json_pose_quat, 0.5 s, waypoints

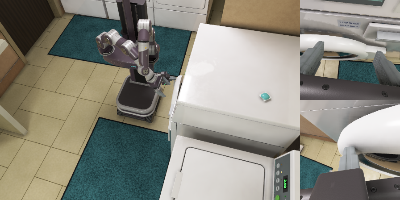R 139 402 741, -56 65 -52, 83 48 -29, 0. L 363 397 888, -2 65 -76, 100 -6 -8, 94. Camera 1342 686 2280, -52 -22 -83, -29 95 -7
{"right": {"position": [0.139, 0.402, 0.741], "rotation": [0.476, -0.495, -0.716, -0.126], "gripper": 0.000}, "left": {"position": [0.363, 0.397, 0.888], "rotation": [0.264, -0.691, -0.633, -0.227], "gripper": 0.094}}

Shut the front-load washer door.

{"right": {"position": [0.136, 0.432, 0.741], "rotation": [0.476, -0.496, -0.714, -0.129]}, "left": {"position": [0.364, 0.395, 0.888]}}
